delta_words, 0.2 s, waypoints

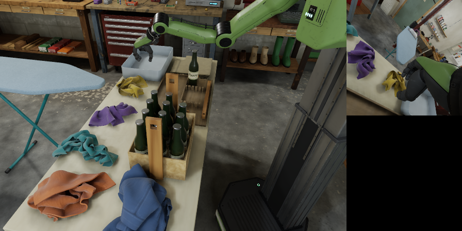R -139 497 1097, 8 96 26, -96 0 28, 42, tips 15 19 124, 24 75 126, 6 75 126, -10 40 66. Base. Camera 773, 0 61 79, 100 -1 0

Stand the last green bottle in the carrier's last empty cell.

R right 0 open 1t500499500i500500500m500500500r500500500 B499500500
